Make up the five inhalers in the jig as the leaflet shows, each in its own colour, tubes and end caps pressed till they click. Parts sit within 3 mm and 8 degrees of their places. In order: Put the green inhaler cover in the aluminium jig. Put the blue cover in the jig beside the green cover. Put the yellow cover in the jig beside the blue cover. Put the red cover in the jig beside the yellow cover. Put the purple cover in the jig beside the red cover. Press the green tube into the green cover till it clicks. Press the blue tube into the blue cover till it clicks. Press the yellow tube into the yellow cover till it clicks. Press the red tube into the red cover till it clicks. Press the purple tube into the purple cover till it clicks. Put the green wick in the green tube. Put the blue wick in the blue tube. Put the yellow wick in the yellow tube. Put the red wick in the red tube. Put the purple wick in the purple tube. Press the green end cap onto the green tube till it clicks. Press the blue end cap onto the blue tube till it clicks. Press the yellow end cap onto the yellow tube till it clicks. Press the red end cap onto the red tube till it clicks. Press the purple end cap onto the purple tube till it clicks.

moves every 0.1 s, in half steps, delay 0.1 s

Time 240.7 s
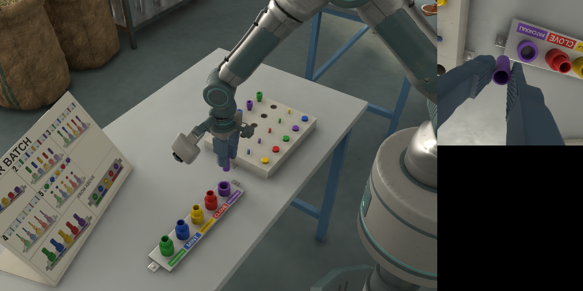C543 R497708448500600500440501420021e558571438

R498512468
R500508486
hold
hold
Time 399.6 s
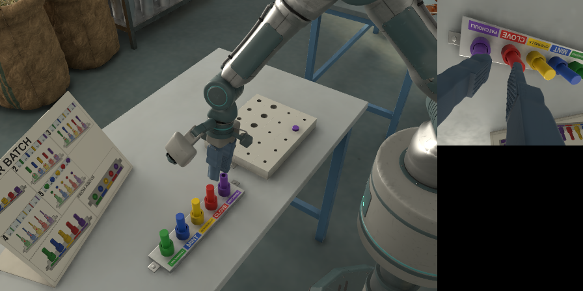C543 R495703438488598484442480421025e563567438

R573510577501500499500
R573510577
R574510576
R573510577503500497500
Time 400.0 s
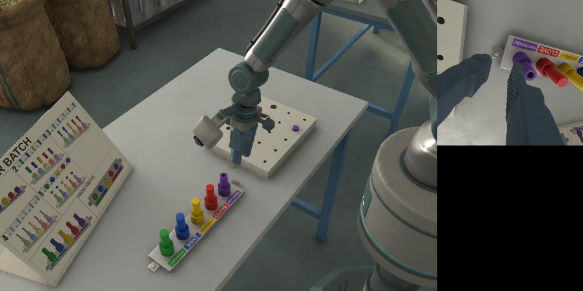C543 R510705454488598484442481421025e569564447

R573510577
R572512576
R573512574
R574512576504502498500
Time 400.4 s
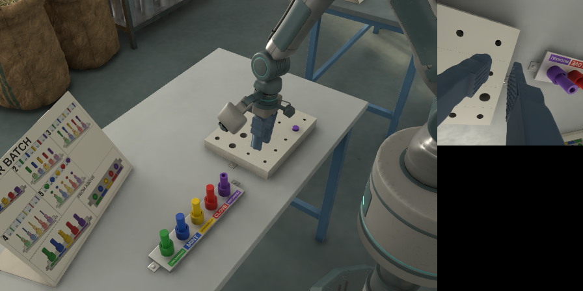C543 R525708470489598485442481421025e575563456

R573512577
R573512574503500497500
R572512576
R570514574503500497500
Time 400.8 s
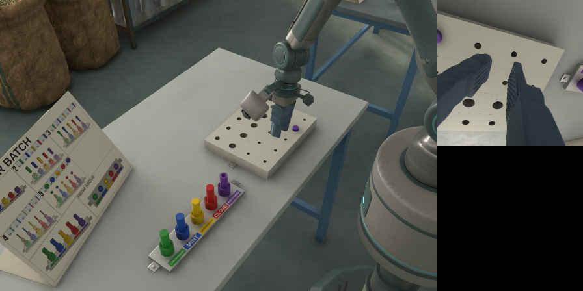C543 R540711487489598486441482421025e581563467

R566516567
R557518556
R538520539
R523520522
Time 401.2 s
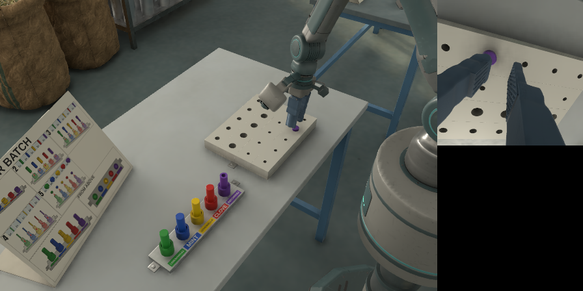C543 R551715499490599486441483421025e586566476

R509512508
hold
hold
hold
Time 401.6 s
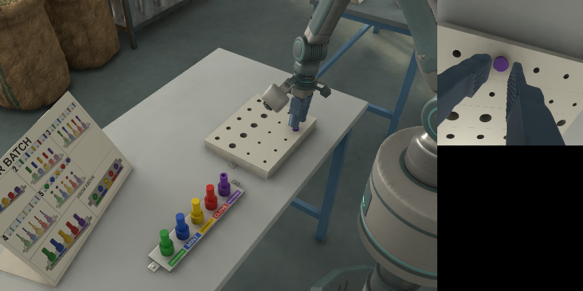C543 R552717500490599487441484421025e586567477

hold
hold
R501498496
R500498494
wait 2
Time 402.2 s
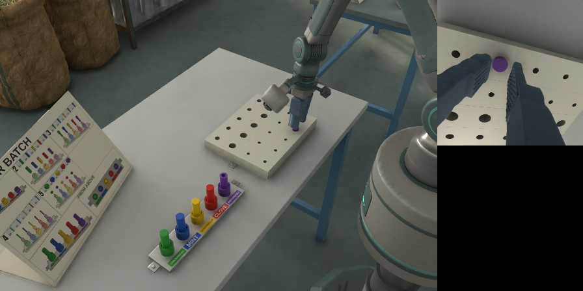C543 R552717500490599487441484421025e585567477

hold
R501508496
R501518496
R501520499
R501514501
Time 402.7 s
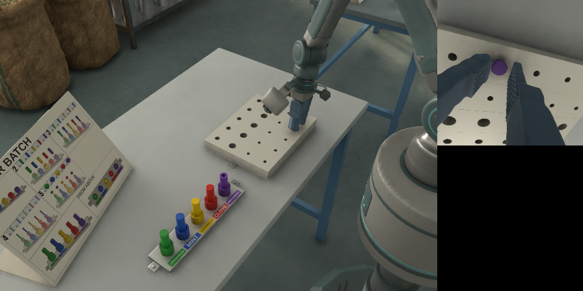C543 R552720500491599487441484421025e584569478

R503510500
R503506497
R501502499
hold
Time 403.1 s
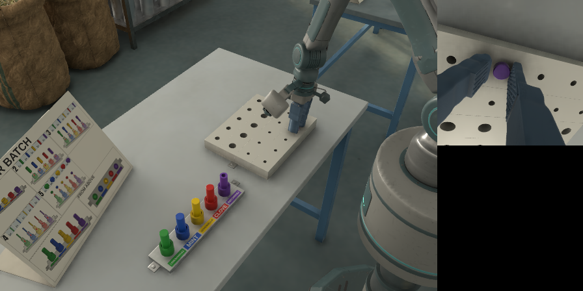C543 R552722500490599487441484421025e583571480

hold
R503498497501500499485
hold
R500496497
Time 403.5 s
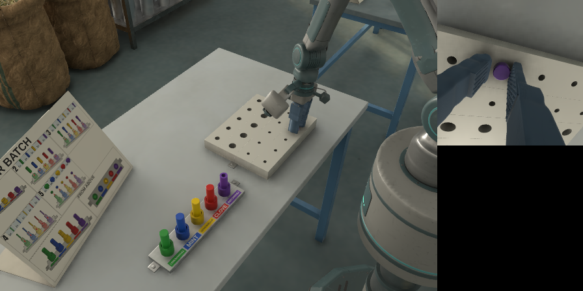C543 R552722500491599487441485421022e583571480

hold
hold
hold
R501490499
R501478496
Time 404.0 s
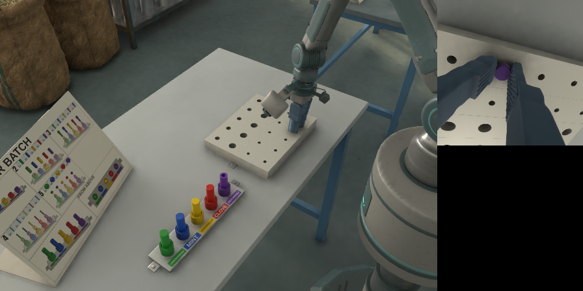C543 R552722500491599487441485421019e583571480

R493462487
R479452475499500501500
R456456453
R440466432
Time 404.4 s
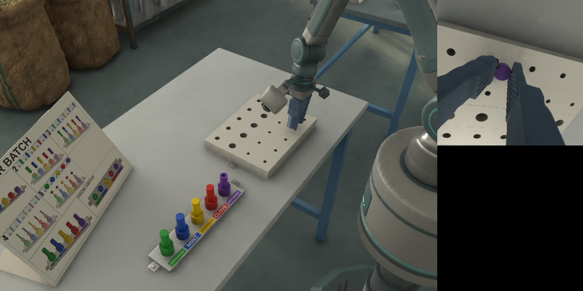C543 R549714497490599487441484421019e584565472

R430478423499498501500
R427482420
R427486420497500503500
R426486422497500503500
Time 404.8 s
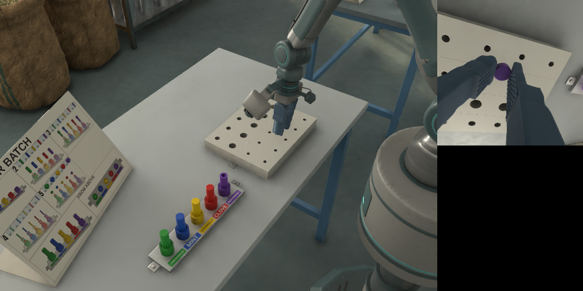C543 R536710483491599487441484421019e580563464

R427486423496500504500
R428486421
R427486420
R427486420497500503500
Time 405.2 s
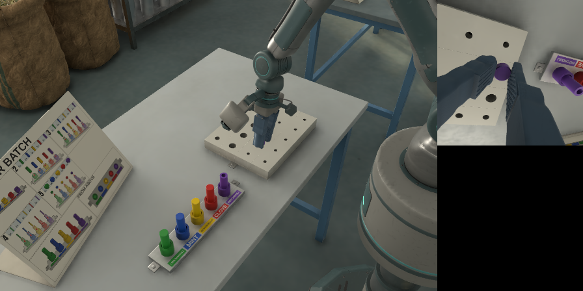C543 R519707465490598486441482421019e572564451

R427486423
R428488424
R434490430497500503500
R443494438
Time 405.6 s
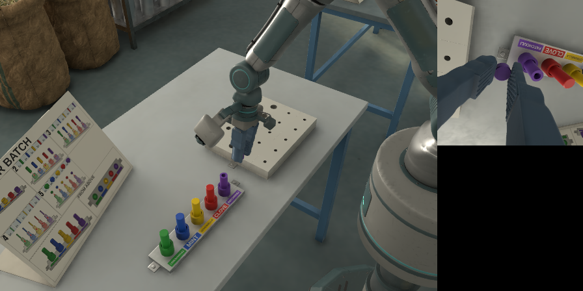C543 R503705448489598485441482421019e566566442

R459502456
R475506474
R488504489
R497500497499500501500
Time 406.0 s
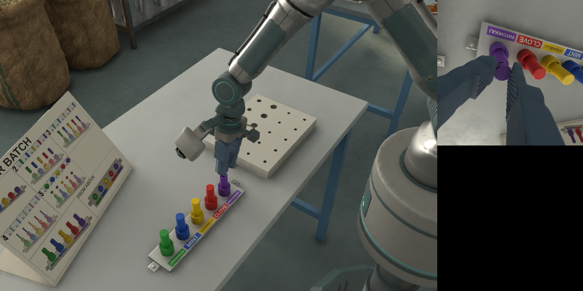C543 R495706440488598485442481421019e562568439

hold
hold
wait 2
R503496503
R504496504
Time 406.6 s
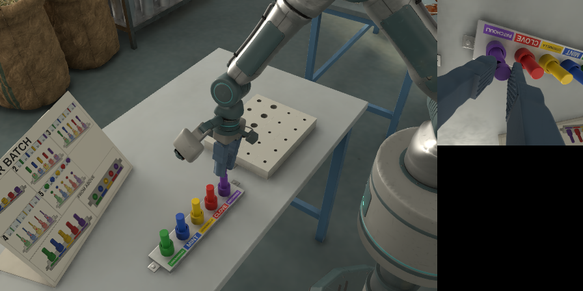C543 R495706440488598484442480421019e562569439

hold
hold
hold
R503508503
R503516503
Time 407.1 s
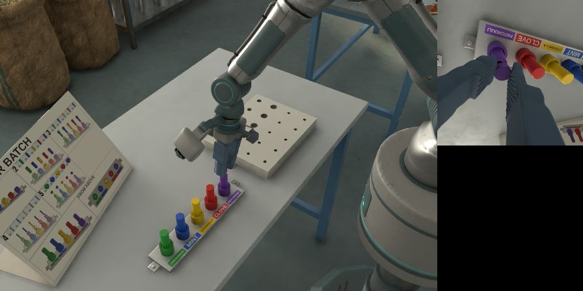C543 R495706440488598484442480421019e562568439

R503518503
R503514500
R503510500
R503508500
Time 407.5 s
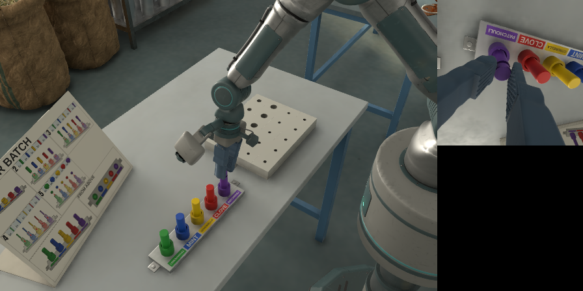C543 R495710441488598484442480421019e560570440

R503508500
R503512500
hold
hold
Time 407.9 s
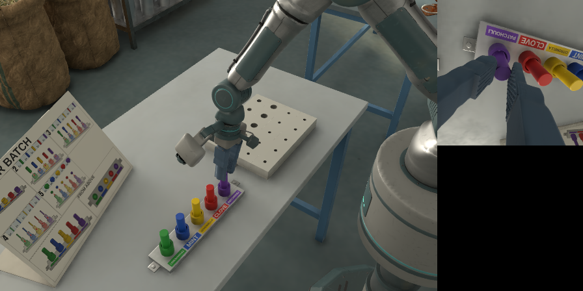C543 R495711440488598484442480421019e559571440

R503500500
R503492500
R503490500
hold
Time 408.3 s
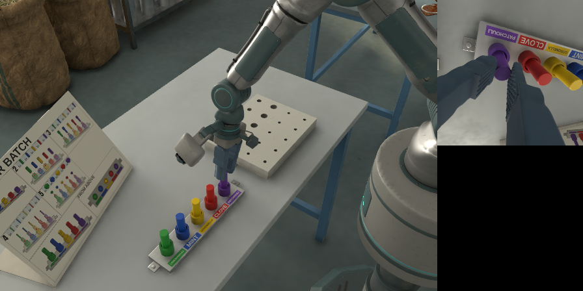C543 R495710440488598484442480421019e560571440

hold
hold
R503500500
R503502500500500500510
R503502500500500500506
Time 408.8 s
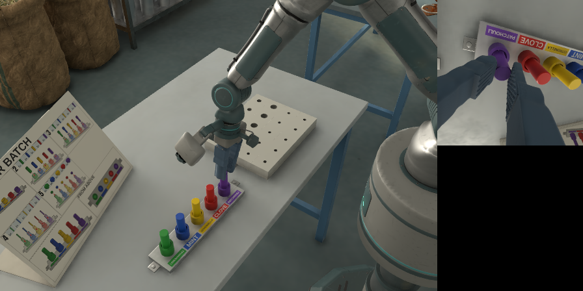C543 R495710440488598484442480421019e560571440

hold
hold
hold
hold
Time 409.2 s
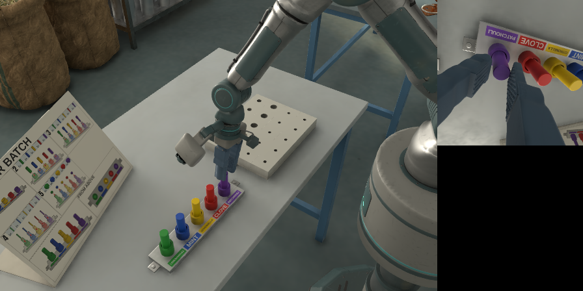C543 R495711440488598484442480421025e559571440

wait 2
R500478500
R500456497501500499515
R501430499508500494500
R504414501512500490535
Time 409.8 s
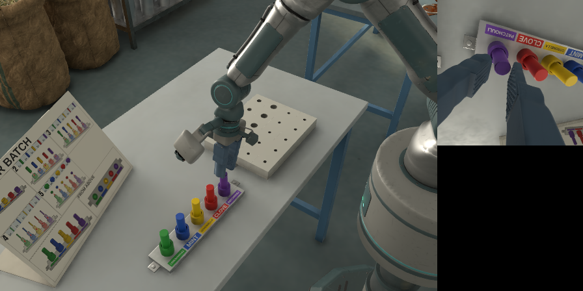C543 R495705440489598485442482421026e564567438

R504400501517500488500
R506398503517500488500
R506412503514500488500
R503432503511500491500
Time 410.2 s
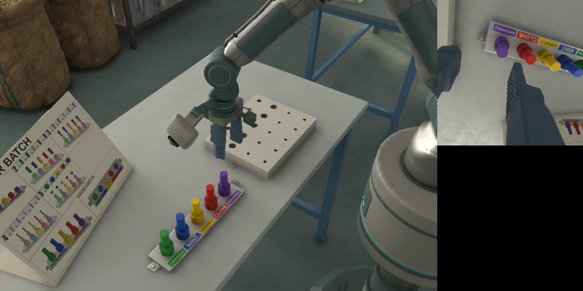C543 R496685441497600497441495420060e572560433

R501462501
hold
hold
hold
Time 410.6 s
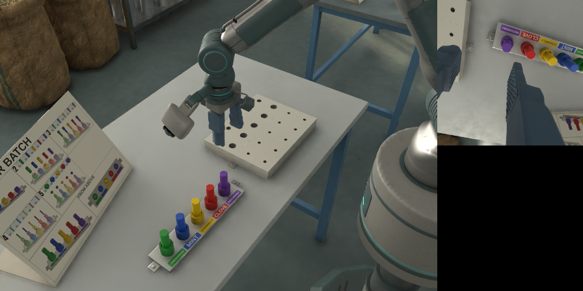C543 R496678441500600500440500420060e574559433

hold
hold
hold
hold
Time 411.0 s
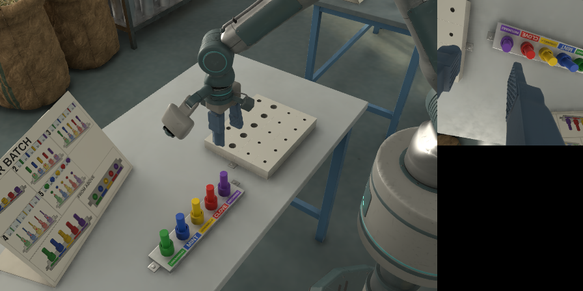C543 R496678441500600500440500420060e574559433

hold
hold
hold
hold
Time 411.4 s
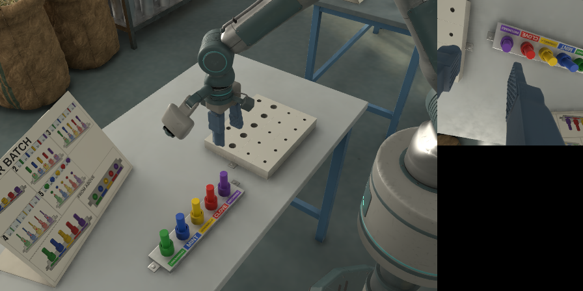C543 R496678441500600500440500420060e574559433

done
